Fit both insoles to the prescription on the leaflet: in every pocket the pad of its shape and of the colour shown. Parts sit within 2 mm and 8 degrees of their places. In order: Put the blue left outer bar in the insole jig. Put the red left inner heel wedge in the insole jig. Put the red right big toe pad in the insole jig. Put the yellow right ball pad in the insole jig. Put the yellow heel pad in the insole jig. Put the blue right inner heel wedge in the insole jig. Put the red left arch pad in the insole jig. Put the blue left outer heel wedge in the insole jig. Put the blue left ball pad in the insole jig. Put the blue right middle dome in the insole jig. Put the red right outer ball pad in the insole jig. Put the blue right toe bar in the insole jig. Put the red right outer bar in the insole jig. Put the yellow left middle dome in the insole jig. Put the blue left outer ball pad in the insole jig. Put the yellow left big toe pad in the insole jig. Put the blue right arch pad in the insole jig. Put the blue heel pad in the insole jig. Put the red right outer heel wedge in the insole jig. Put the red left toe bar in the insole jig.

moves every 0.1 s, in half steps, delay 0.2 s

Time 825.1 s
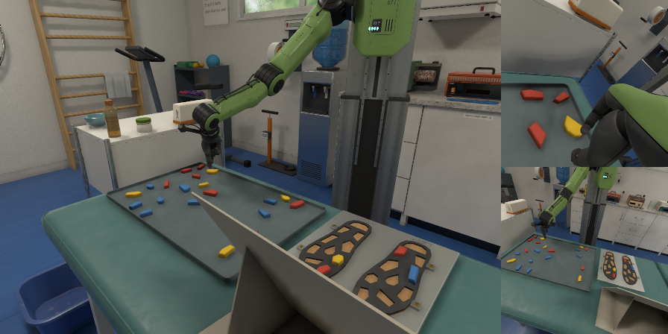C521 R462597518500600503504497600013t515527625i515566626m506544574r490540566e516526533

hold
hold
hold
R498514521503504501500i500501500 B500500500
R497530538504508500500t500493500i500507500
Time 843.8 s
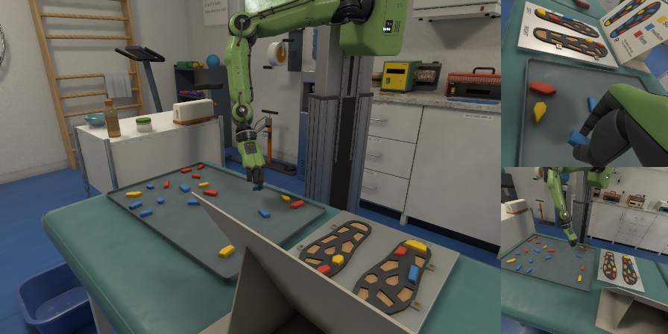C521 R503599473506599513527511404005t515533624i515561626m507545564r490542556e494486525

R492500515
R500500504
hold
hold
B502500504
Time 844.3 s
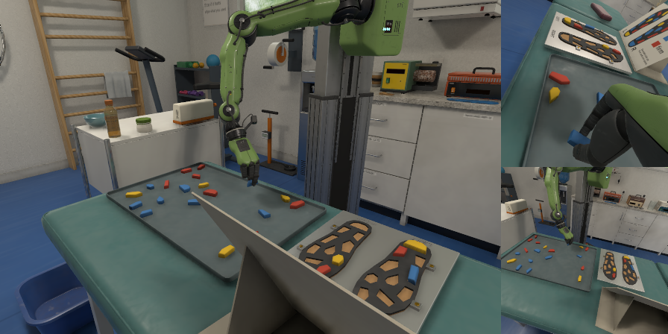C521 R500599478506599514539510409005t515533624i515561626m507545564r490542556e494486526

B510500515
B520501532
R505500493 B529501548
B537502560
R504498495 B541503567
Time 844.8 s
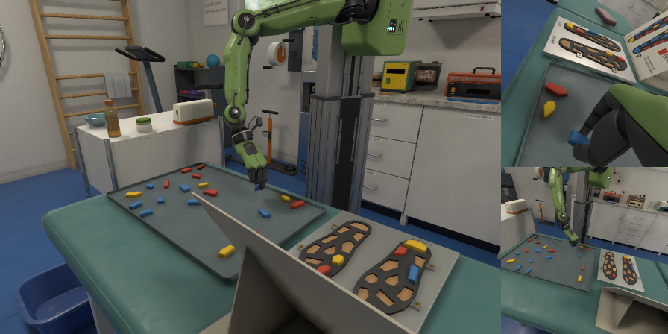C521 R511599462506599514547510412005t515533624i515561626m507545564r490542556e501486509

B542503568
B541502563
B537502557
B530502548
R499500503 B520501533
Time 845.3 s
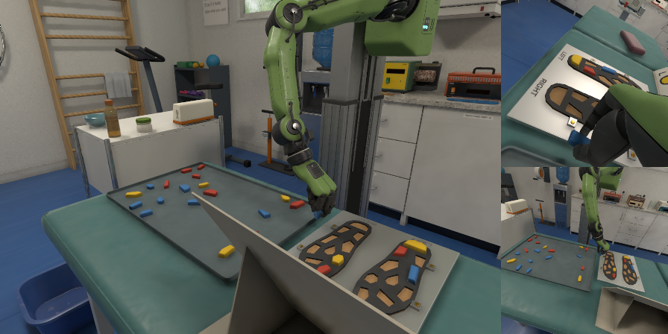C521 R551599421501599516567511426005t515533624i515561626m507545564r490542556e529486464

B510501514
R492500506
hold
hold
hold
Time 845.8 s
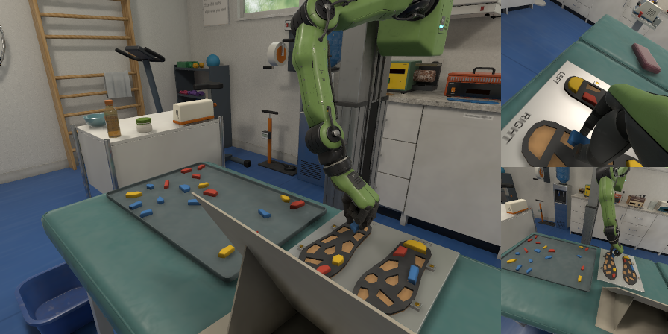C521 R561599413501599515571511430005t515533624i515561626m507545564r490542556e537486455

R515512499492502502500 B500500500
R523522502485504506500
R515520503486502503500t503512496m500500499r500501499
R505516502489500501500
R503512501493500499500
